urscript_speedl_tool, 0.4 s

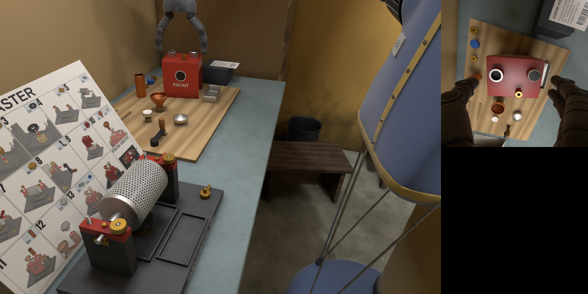R -132 302 1122, 1 100 0, 100 -1 -6, 143, tips 0 -83 177, 15 82 178, -15 82 178. Camera 1293, 1 55 84, 100 -3 0

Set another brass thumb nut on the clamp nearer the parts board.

speedl(in_tool([0.008, -0.032, -0.065, 0.00, -0.01, 0.50]), a=5)
rq_move(68)
set_thumb([0.000, 0.024, -0.002])
set_index([0.000, -0.042, 0.000])
set_middle([0.000, -0.043, 0.000])
